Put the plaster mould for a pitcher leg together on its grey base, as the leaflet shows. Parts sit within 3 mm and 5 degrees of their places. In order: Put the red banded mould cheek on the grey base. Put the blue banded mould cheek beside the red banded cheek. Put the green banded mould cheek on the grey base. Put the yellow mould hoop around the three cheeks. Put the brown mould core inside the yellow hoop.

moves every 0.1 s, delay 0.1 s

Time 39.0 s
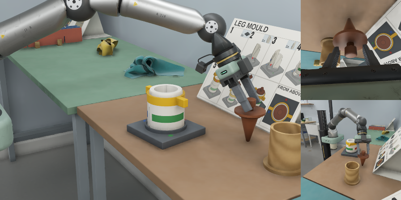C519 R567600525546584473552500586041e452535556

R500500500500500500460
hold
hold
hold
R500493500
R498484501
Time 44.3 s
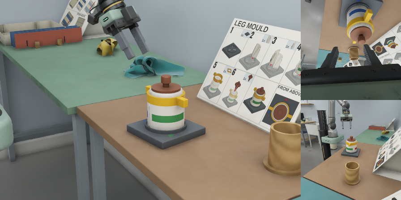C519 R492568541546584472552500586060e382484562

hold
hold
hold
hold
hold
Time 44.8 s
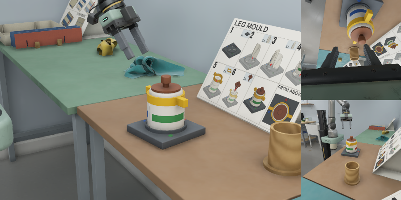C519 R492568541546584472552500586060e382484562

hold
hold
hold
hold
hold
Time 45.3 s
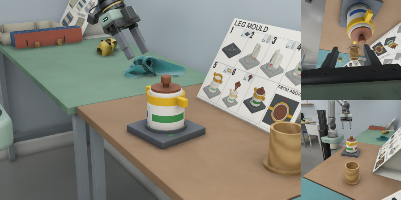C519 R492568541546584472552500586060e382484562

done
